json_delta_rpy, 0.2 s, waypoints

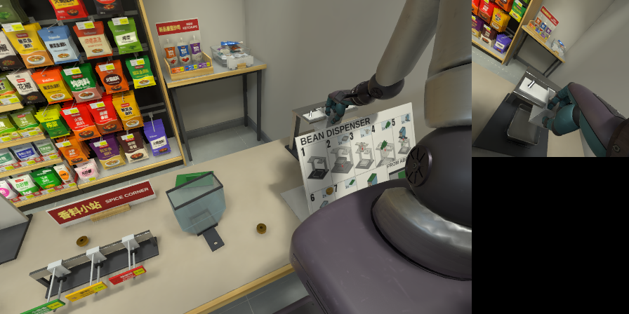R 523 -260 1007, 22 -5 -97, 97 -12 22, 6, tips 15 31 124, 16 63 125, 7 42 72, -10 39 64, -21 39 59. Base. Camera -7 296 1419, 73 -26 -63, -38 -92 -6

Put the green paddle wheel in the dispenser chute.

{"arm": {"position": {"x": -3.0, "y": 0.9, "z": 25.7}, "thumb": {"thumb_x": -0.1, "thumb_y": -0.2, "thumb_z": 0.2}, "index": {"index_x": -0.5, "index_y": 0.4, "index_z": 0.6}, "middle": {"middle_x": 0.0, "middle_y": 0.6, "middle_z": 1.2}, "ring": {"ring_x": 0.0, "ring_y": 0.2, "ring_z": 0.7}, "little": {"little_x": -0.1, "little_y": 0.0, "little_z": 0.8}}, "base": {"forward": -0.1, "left": 0.0, "turn_left": 0.0}}
